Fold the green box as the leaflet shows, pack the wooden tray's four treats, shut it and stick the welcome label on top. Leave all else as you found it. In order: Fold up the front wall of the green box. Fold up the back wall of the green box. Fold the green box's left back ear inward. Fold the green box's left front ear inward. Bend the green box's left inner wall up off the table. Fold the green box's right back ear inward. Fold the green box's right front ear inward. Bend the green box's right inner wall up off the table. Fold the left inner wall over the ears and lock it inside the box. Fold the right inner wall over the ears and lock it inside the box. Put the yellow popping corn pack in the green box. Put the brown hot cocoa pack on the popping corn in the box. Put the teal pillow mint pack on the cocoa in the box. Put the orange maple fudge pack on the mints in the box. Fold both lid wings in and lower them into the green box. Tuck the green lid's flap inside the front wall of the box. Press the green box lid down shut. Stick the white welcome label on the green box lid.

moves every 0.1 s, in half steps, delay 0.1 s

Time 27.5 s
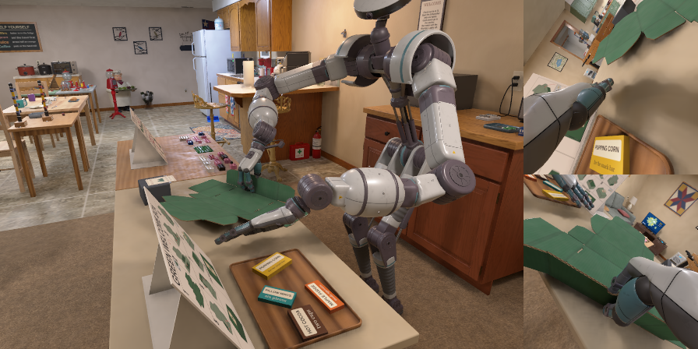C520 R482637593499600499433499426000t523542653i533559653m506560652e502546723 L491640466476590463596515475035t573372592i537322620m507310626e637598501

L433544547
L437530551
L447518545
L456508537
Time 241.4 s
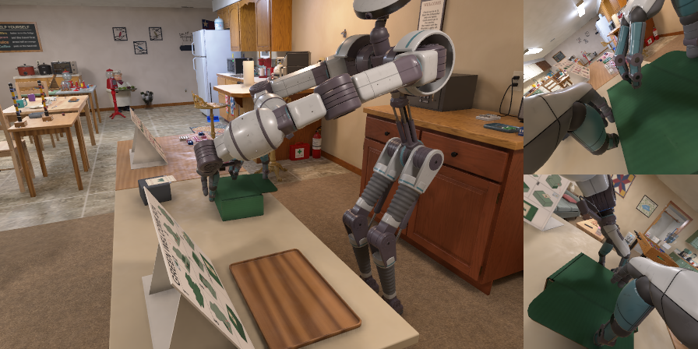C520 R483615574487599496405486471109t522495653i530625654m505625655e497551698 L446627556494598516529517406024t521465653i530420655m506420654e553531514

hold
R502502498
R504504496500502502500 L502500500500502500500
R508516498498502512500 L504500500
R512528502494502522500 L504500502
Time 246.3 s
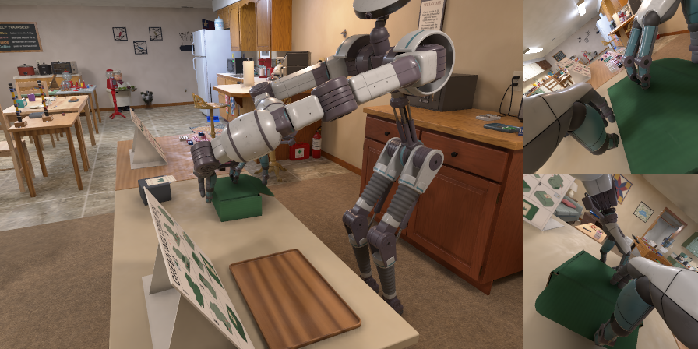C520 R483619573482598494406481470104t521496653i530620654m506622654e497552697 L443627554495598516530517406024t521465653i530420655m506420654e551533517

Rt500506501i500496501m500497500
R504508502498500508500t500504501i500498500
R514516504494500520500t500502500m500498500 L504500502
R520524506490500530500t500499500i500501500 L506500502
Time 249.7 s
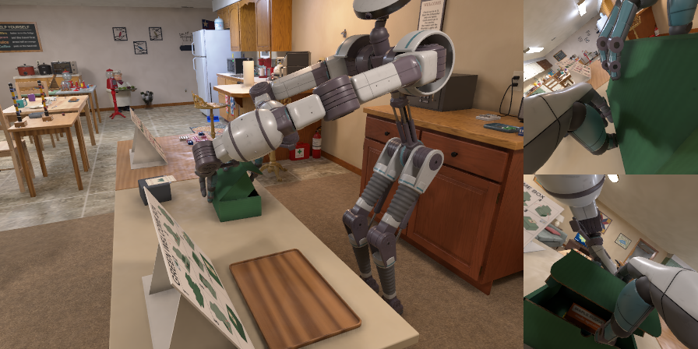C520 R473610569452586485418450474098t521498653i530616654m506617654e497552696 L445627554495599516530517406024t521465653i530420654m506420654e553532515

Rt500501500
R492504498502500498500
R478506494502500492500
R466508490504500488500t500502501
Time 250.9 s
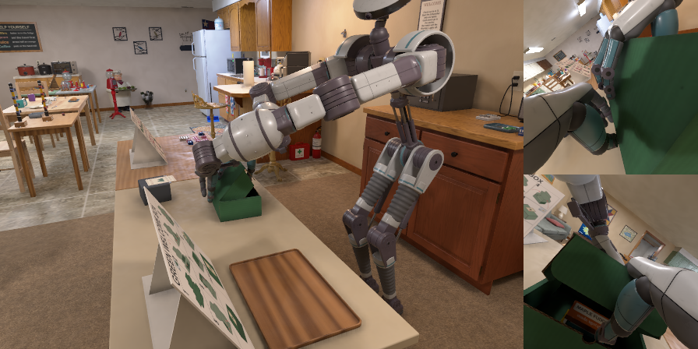C520 R467616568459590487414457473096t521500653i530617654m506617654e497553694 L445627554495599516530517406025t521465653i530419655m506420654e553532515

hold
L484472486i500501499
Rt501500500 L470442470500502500500
Ri501498501m500498501 L481422450
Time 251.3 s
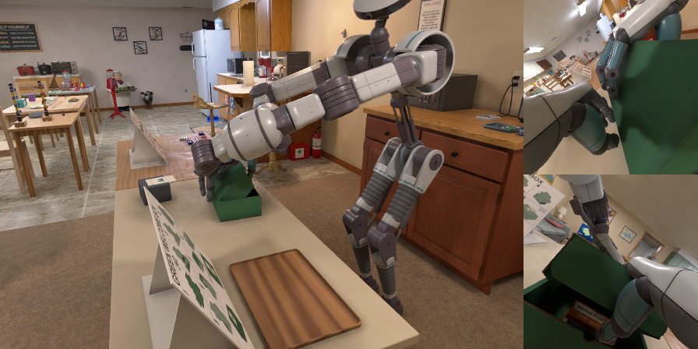C520 R467616567459590487414457473096t521501653i530617654m506618654e497553694 L442621552494598516530517406024t521465653i530420655m506420654e551531517

L509430438
Rt500499500 L531432430e533446446
L539428439
L552428465496496498500
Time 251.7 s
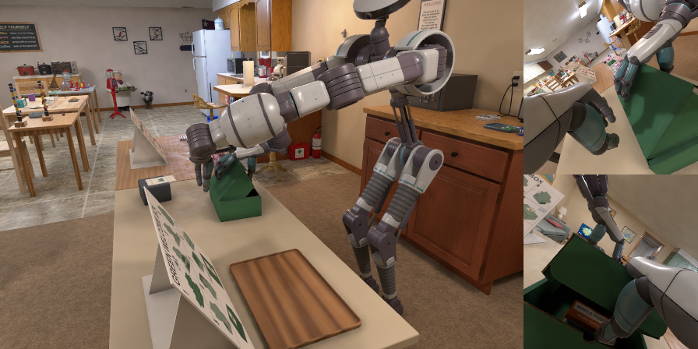C520 R466616567458590487414456473097t522500653i530617655m506617655e497553694 L446606539494599516530517406024t521465653i530420654m506420654e557520508

Ri500498500m500498500 L566436491494492496500
L574436509492490496500
Rt499500500m500497500 L578442517492492496500
Ri499497500 L582466527494494496500
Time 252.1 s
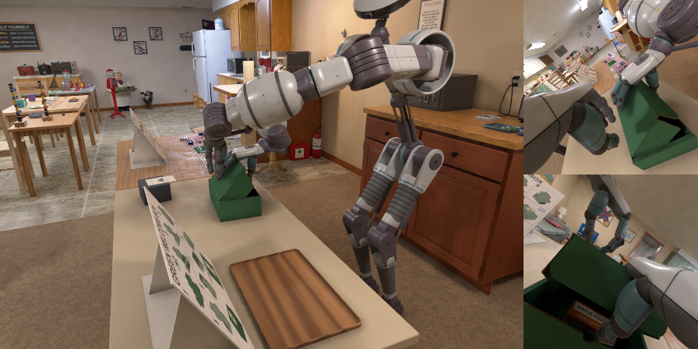C520 R466616567459590487414457473097t522500653i530617655m506617655e497553694 L460594539495599510536511407024t521465653i530420654m506420654e571503493

L580494533496496496500
L560514527
R498506500 L532516514
R490504498502500496500 L514514504
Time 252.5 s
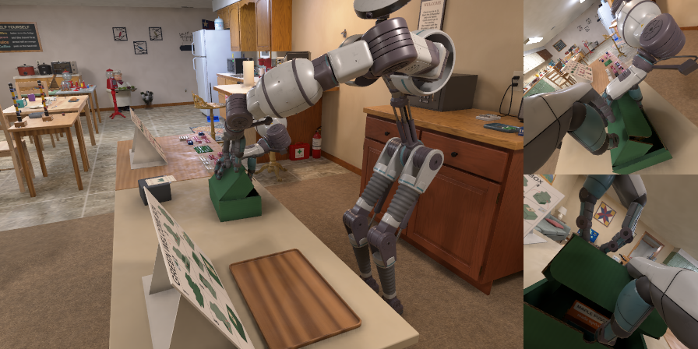C520 R466616567459590487414457473097t522499653i530617654m506617655e497553694 L473594544496600508538509408024t521465653i530420654m506420654e579497487

R482500496502500494500 L506510502e502494500
R480496494502500492500i500497501m500497500 L508508502e502492500
R484494496502502492500 L512514504e502502498
R494494498502502492500 L516518504
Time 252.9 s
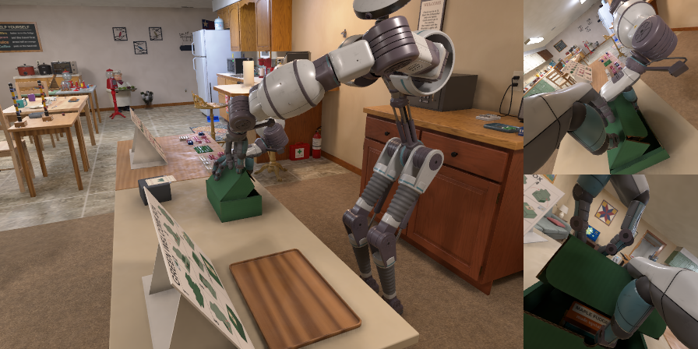C520 R464617567461591488413459472100t520495652i530615655m506616655e497552694 L474595544496600508538509408024t521465653i529421654m506420654e580496487

R502496500502502492500t501505501 L520524506
R510502502t501506501 L522528506
R514506504t501506501i500501499 L520526506i501499501
R512506502i500502499 L514520504
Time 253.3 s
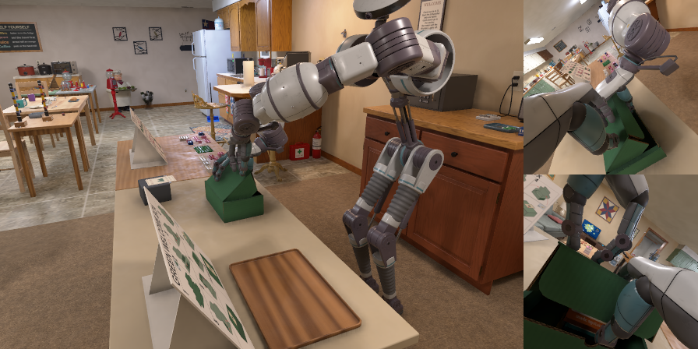C520 R465617567463592488412461472095t521500653i530614655m506615655e497552694 L478598545497600509538509408024t521465653i530420654m506420654e582497485

R506504502t501503501m500499500e498494498
hold
hold
Rt501501500 L500506500
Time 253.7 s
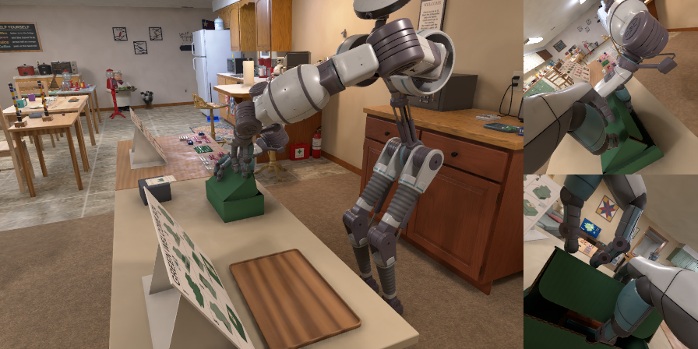C520 R466618568464592489412462472095t521501654i530616654m506617654e497551694 L478599545497600509538509408024t521465653i530420655m506420654e582497485

R498500498502500496500 L502510502
R496500496502500492500m500498500 L508518504
R496496496502500492500t501500500 L512524508i500499500
R498490498502500492500m500499500 L512526508
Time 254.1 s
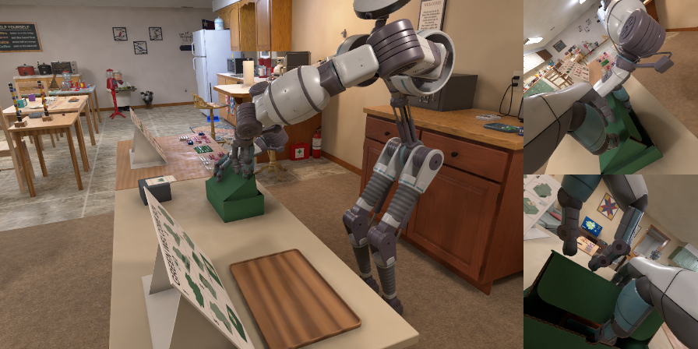C520 R466618567467594489411465472096t521500653i530616654m506615654e497551693 L479601546497600509538509408024t521465653i530420655m506420654e582498485

R502482500502500494500 L512524508
R506476502502500494500m500501500 L508520506
R512476504502502494500 L506518504
R518478508502502494500 L506516504
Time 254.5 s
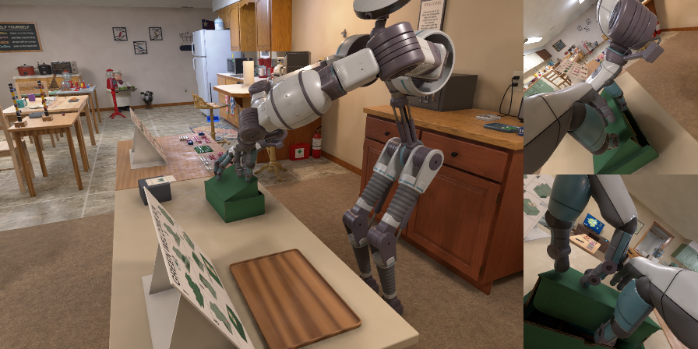C520 R467614568470595491409469472096t522499653i530616654m506616654e496549694 L481605547497600508538509408024t521465653i530421654m506420654e582500485

R530478510502500494500m500501500e496486508 L506516504
R542476515502500494500e496486510 L506518506
R554470517502500494500e496486510 L506522506i500497501
R562464521502500492500t500499500e496486510 L506524506
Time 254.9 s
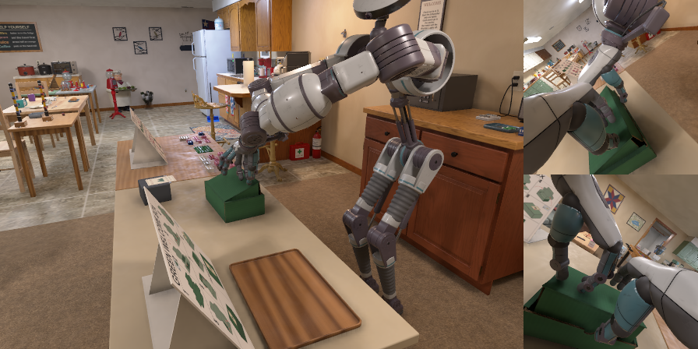C520 R475609570474596492408472472095t522501653i530616654m506616654e495547696 L483608548497600508537509408025t521465653i530420655m506420654e582501485

R550464529504500492500t499503500i500495500m500496500 L508524508i499498500
R523476540504500492500t499506500i500492500m500493500 L508526510i500501500
R503488552t500509500i500489500m500490500 L510528512t501499501
R493492556502500494500t500510500i500489500m500490500e505480558 L508530512i500502500
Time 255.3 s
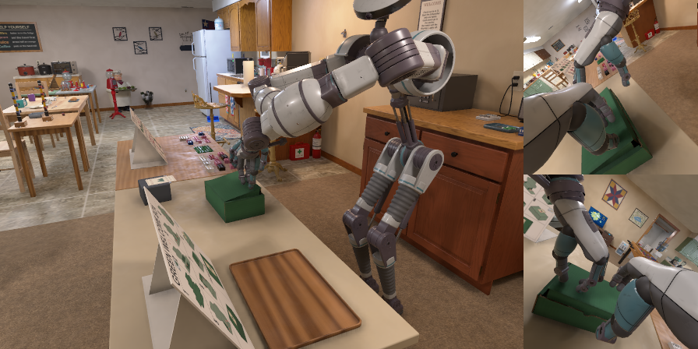C520 R482603578478597493407477471082t521506653i530608654m506609654e495544702 L484613550497600508537509408025t520465653i530419655m506420654e582504485

R493492558502500494500t500510500i500489500m500489500 L508524510
R493488556502500494500t500510500i500490500m500489500 L504516506t502499500
R497490556502500494500t500509500i500490500m500489500 L502512502
R495490554502500494500t500509500i500495500m500495500 L500508500
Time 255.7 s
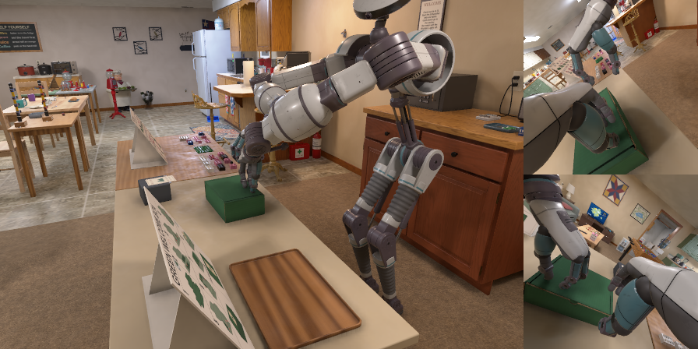C520 R481601589482598494406481471056t522518654i530594654m506595654e498541714 L485617551497600508537509408024t521464654i530420655m506420654e581505485

R495494544t500508500i500496500m500495500e509484544
R498498524t500504499i500496499
Rt500499500i500500501m500499500
Rt500501500i500500501m500499500
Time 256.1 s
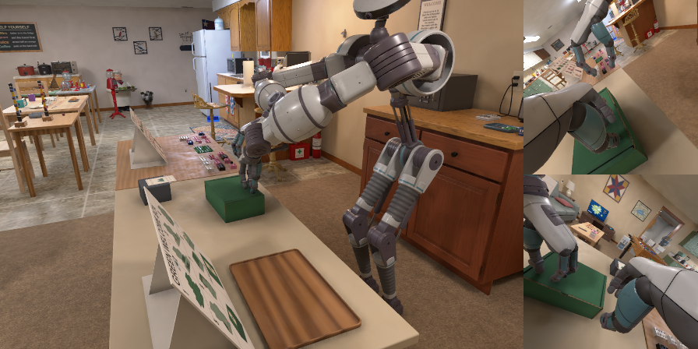C520 R481600595483598495406482471045t522525653i530590654m506591654e499539720 L485617551497600508537509408023t522464654i530420655m506420654e581506485

Rt500508499i500497500m500497499
R492498500t500501500i500499500m500499500 L500498500
R458496501496498508500t500499500 L500472500t501501500
R420494503494494516500e506490524 L498444498t500501500
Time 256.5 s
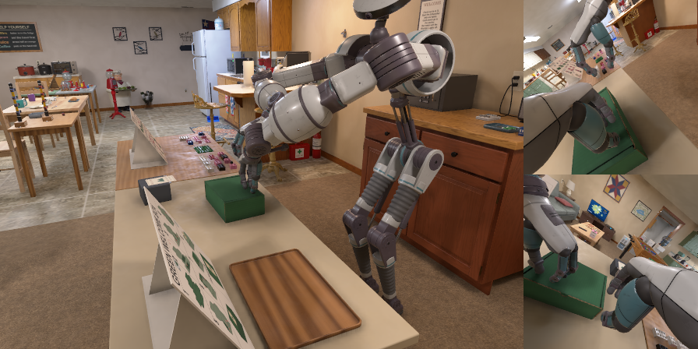C520 R478600595482598494406481470042t521527653i530589655m506589654e499538721 L486616551497600508537509408023t522464653i530420655m506420654e581505485

R398494505492492520500e508490528 L490432486498498500500t499501500
R394492505492492520500e508492524 L484444470t499498500i500503500m500502500
R394494505490494520500e510500522 L475462450496496498500t499497499i500503499m500501500
R392494503490494520500e508502518 L469478440496496498500t500492498i500506498m500502499
